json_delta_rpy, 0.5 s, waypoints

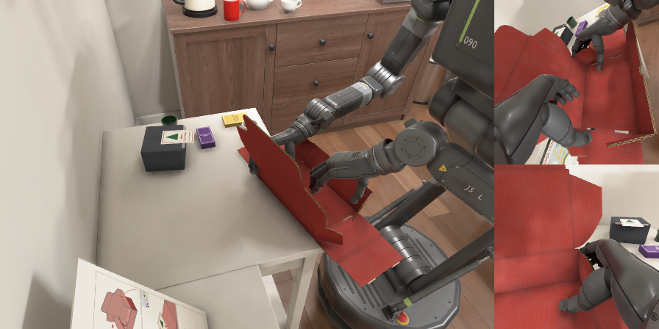R 495 -86 813, 40 60 -69, 92 -23 33, 81, tips 15 -1 125, 21 95 125, 4 95 125, -13 95 122, -28 96 106. L 400 78 886, 9 0 -100, -69 72 -6, 66, tips 15 -6 124, 21 -87 125, 4 -87 125, -12 -88 122, -27 -89 109. Base. Camera 736 518 1444, -20 -71 -68, -96 27 0

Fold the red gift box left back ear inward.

{"right": {"position": {"x": 1.7, "y": -3.1, "z": -9.5}, "rotation": {"roll": -1.3, "pitch": -1.0, "yaw": 0.0}, "grip": 0.68, "thumb": {"thumb_x": -18.0, "thumb_y": 5.1, "thumb_z": -1.9}, "index": {"index_x": 0.0, "index_y": 0.0, "index_z": 1.0}, "middle": {"middle_x": 0.1, "middle_y": -0.1, "middle_z": 0.0}, "little": {"little_x": -0.5, "little_y": 0.2, "little_z": -0.1}}, "left": {"position": {"x": 13.4, "y": -20.3, "z": -10.8}, "rotation": {"roll": 7.1, "pitch": -6.9, "yaw": -19.7}, "grip": 0.79, "thumb": {"thumb_x": 0.0, "thumb_y": 4.1, "thumb_z": 0.1}, "index": {"index_x": 0.0, "index_y": -4.3, "index_z": 0.1}, "middle": {"middle_x": 0.0, "middle_y": -4.3, "middle_z": 0.0}, "ring": {"ring_x": 0.0, "ring_y": -4.3, "ring_z": 0.1}, "little": {"little_x": -0.3, "little_y": -5.1, "little_z": -2.0}}}
